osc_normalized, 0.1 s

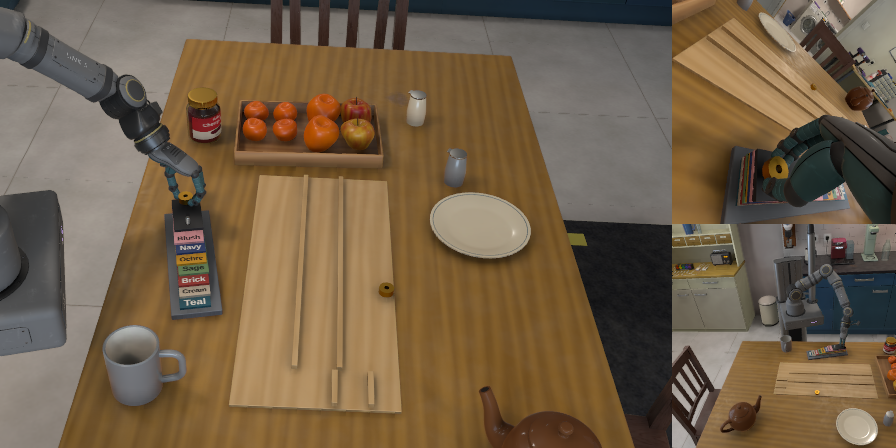R 389 257 70, -1 0 -100, 79 -61 -1, 19, tips 12 22 104, 20 54 105, 5 54 105. Base. Camera 292 -963 1027, 23 73 -64, 96 -26 5

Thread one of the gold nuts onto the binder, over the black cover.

[0.000, 0.000, 0.000, 0.000, -0.002, -0.313, 0.88, 0.000, 0.000, 0.000, 0.000, 0.000, 0.000, 0.000, 0.000, 0.000, 0.000, 0.000, 0.000]
